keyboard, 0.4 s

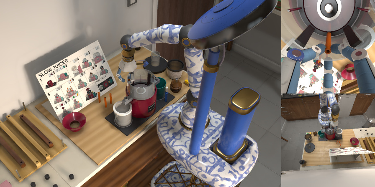R -63 1198 1267, -3 100 3, -49 1 -87, 17, tips 0 -14 147, 12 7 147, -19 11 146. Base. Camera 1433, 0 72 70, 100 0 0

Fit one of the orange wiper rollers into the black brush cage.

> z7 thumb 0 -10 0 index 7 7 2
